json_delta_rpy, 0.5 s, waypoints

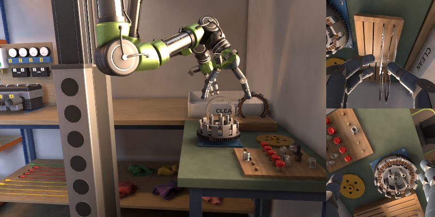R 403 -52 1043, 0 -11 -99, -94 34 -4, 126, tips 0 -75 146, 12 74 147, -12 74 147. L 387 221 1017, 30 -2 -95, 0 100 -2, 21, tips 0 20 146, 12 -18 146, -12 -18 146. Base. Camera 296 -873 1167, -13 97 -20, 99 12 -3

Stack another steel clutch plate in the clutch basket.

{"right": {"position": {"x": -0.2, "y": -0.4, "z": 0.1}, "rotation": {"roll": -0.1, "pitch": -0.1, "yaw": 0.0}, "thumb": {"thumb_x": 0.0, "thumb_y": 0.1, "thumb_z": 0.0}, "index": {"index_x": 0.0, "index_y": -0.1, "index_z": 0.0}, "middle": {"middle_x": 0.0, "middle_y": -0.1, "middle_z": 0.0}}, "left": {"position": {"x": 16.2, "y": 0.2, "z": -13.6}, "rotation": {"roll": -0.6, "pitch": 8.0, "yaw": -0.5}, "grip": 0.09, "thumb": {"thumb_x": 0.0, "thumb_y": -6.1, "thumb_z": -1.6}, "index": {"index_x": 0.0, "index_y": 4.0, "index_z": -1.0}, "middle": {"middle_x": 0.0, "middle_y": 4.0, "middle_z": -1.0}}, "base": {"forward": -0.4, "left": -0.2, "turn_left": 0.0}}
